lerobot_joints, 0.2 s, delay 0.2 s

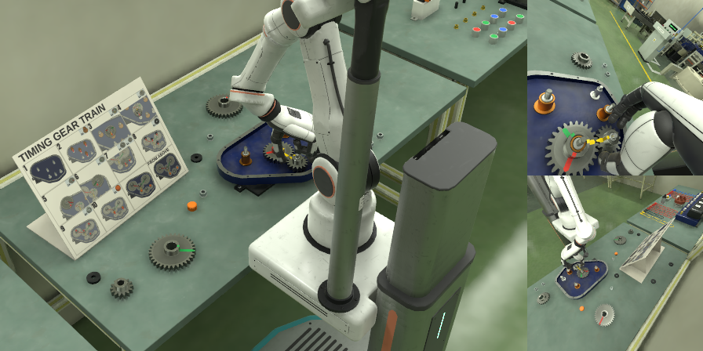R joints 13 18 132 -61 66 129, 368 -210 61, -1 -2 -100, -61 -79 2, 58, tips 22 26 176, 34 105 178, 9 106 178, -14 58 89, -31 57 80. Torso joints 540. Base. Camera -569 937 1322, 51 -54 -67, -73 -68 0
{"j1.pos": 13.0, "j2.pos": 17.9, "j3.pos": 132.1, "j4.pos": -60.7, "j5.pos": 66.2, "j6.pos": 129.1, "grip.pos": 43, "thumb_x.pos": 21.6, "thumb_y.pos": 25.9, "thumb_z.pos": 176.4, "index_x.pos": 33.7, "index_y.pos": 105.2, "index_z.pos": 178.0, "middle_x.pos": 8.8, "middle_y.pos": 105.6, "middle_z.pos": 177.9, "ring_x.pos": -14.0, "ring_y.pos": 58.4, "ring_z.pos": 89.1, "little_x.pos": -30.9, "little_y.pos": 56.6, "little_z.pos": 80.0, "t1.pos": 540.0, "forward.pos": 0.0, "left.pos": 0.0, "turn_left.pos": 0.0}

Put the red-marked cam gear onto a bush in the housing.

{"j1.pos": 13.0, "j2.pos": 17.2, "j3.pos": 132.1, "j4.pos": -60.6, "j5.pos": 66.9, "j6.pos": 128.3, "grip.pos": 42, "thumb_x.pos": 21.2, "thumb_y.pos": 26.7, "thumb_z.pos": 176.5, "index_x.pos": 33.7, "index_y.pos": 105.4, "index_z.pos": 178.1, "middle_x.pos": 9.0, "middle_y.pos": 105.7, "middle_z.pos": 177.9, "ring_x.pos": -13.9, "ring_y.pos": 57.2, "ring_z.pos": 93.2, "little_x.pos": -30.0, "little_y.pos": 56.2, "little_z.pos": 83.4, "t1.pos": 540.0, "forward.pos": -0.1, "left.pos": -0.1, "turn_left.pos": 0.0}
